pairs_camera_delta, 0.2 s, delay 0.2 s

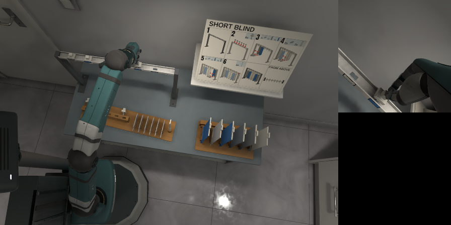R -142 -228 1012, 15 27 95, 17 -95 25, 0, tips 15 41 125, 16 53 126, 6 44 74. Base. Camera 1316, 1 -27 -96

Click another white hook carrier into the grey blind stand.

position x=+1 y=+5 z=+13 grip=+1 thumb thumb_x=+0 thumb_y=+8 thumb_z=-2 index index_x=+1 index_y=-8 index_z=-2 middle middle_x=+0 middle_y=+0 middle_z=-5 | base forward=+0 left=+0 turn_left=+0.0
